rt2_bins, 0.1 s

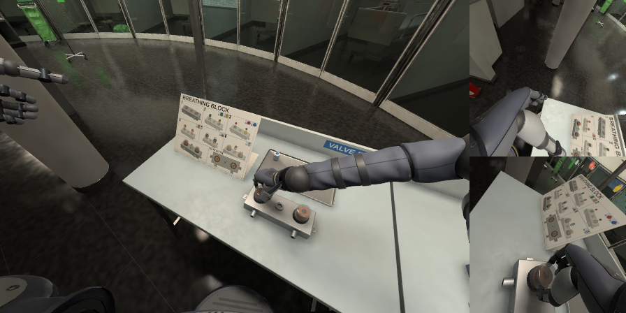R 487 -49 93, 0 1 -100, 77 64 0, 29, tips 14 16 124, 15 76 126, 7 44 68, -10 40 61, -21 40 54. L 393 408 509, 71 -27 -65, 6 -90 43, 96, tips 15 12 123, 21 -106 124, 4 -106 125, -13 -107 122, -28 -104 102. Base. Camera 129 8 662, 68 9 -73, 12 -99 0

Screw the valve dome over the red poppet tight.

0 128 128 128 128 129 87 216 128 128 128 128 128 128 128 128 128 128 128 128 128 128 128 128 128 128 128 128 128 0 128 128 128 128 128 128 128 128 128 128 128 128 128 128 128 128 128 128
